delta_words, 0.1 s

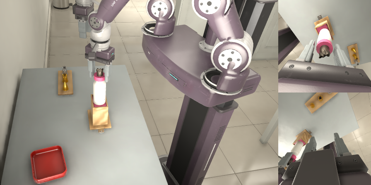R -180 503 1040, 1 100 0, 18 0 98, 54. L -92 567 816, 0 100 -1, -94 0 35, 55. Base. Camera 798, 6 61 79, 99 -10 0

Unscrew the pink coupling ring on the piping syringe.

R right 0 L right 1 cw 5 B500500500
